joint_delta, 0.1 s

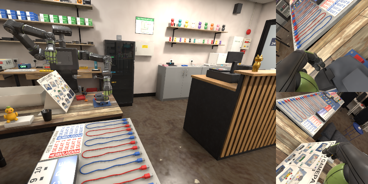R joints 142 24 -114 116 96 -69 87, 424 -44 1106, 0 0 -100, 100 0 0, 96, tips 15 -12 123, 21 106 124, 4 106 125, -13 107 122, -28 104 102. L joints 83 46 -104 65 85 -34 14, 639 338 806, -1 1 -100, -98 17 1, 60, tips 15 -9 125, 24 -85 125, 7 -84 126, -10 -41 66, -21 -39 59. Torso joints 379. Base. Camera 1747 138 1244, -86 40 -32, 41 91 4

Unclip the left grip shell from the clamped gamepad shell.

L497500502498502504497499t500500500m500500500r500500500l500500500
